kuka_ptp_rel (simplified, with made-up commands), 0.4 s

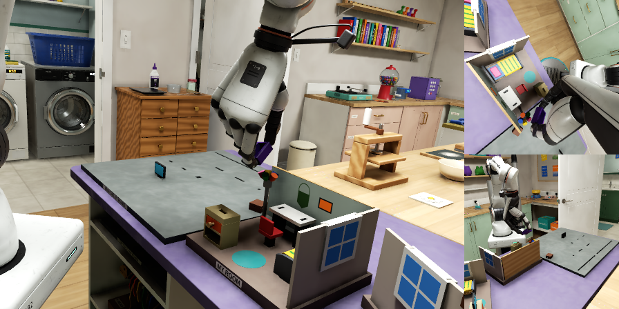R joints -14 7 97 -25 104 101, 523 173 193, 16 58 -80, -51 -64 -57, 25, tips 21 35 176, 21 97 178, 9 64 89, -14 61 79, -31 60 72. Torso joints 403. Base. Camera 459 -566 378, 1 97 -26, 100 1 10

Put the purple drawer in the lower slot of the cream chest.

PTP_REL {A1 3.63, A2 -2.43, A3 3.61, A4 4.31, A5 0.31, A6 8.60}
GRIP(10.0)
